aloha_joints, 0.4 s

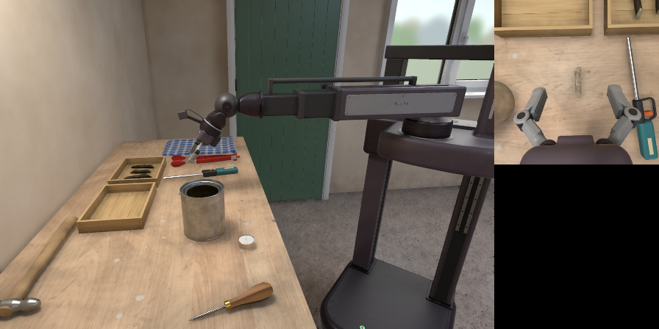R joints 45 89 89 2 -53 -3, 601 -545 1006, 44 -40 -80, -68 -73 -1, 70. Torso joints 662. Camera 1173 129 1323, -73 -58 -37, -62 79 0
[0.787, 0.089, 0.089, 0.036, -0.930, -0.049, 1.00, 0.662]

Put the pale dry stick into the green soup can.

[0.787, 0.088, 0.088, 0.039, -0.912, -0.051, 1.00, 0.614]
